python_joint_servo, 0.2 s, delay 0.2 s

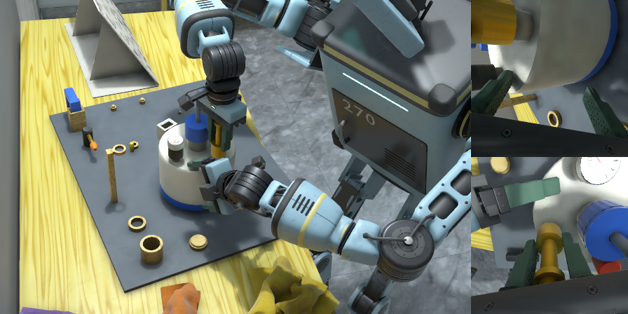R joints 143 50 -111 125 -74 81 71, 398 -210 1021, 0 0 -100, -2 -100 0, 33. L joints 93 6 -81 83 92 -45 60, 461 -197 933, -7 -80 -60, 6 60 -80, 91. Torso joints 431. Base. Camera 1127 541 1911, -54 -52 -67, -73 68 6
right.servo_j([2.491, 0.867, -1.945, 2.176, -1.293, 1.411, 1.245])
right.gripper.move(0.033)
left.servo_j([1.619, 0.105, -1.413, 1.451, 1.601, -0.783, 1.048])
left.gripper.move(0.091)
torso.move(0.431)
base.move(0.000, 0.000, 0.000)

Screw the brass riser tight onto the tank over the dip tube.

right.servo_j([2.537, 0.853, -2.007, 2.179, -1.282, 1.370, 2.131])
right.gripper.move(0.025)
left.servo_j([1.623, 0.096, -1.425, 1.439, 1.594, -0.794, 1.054])
left.gripper.move(0.090)
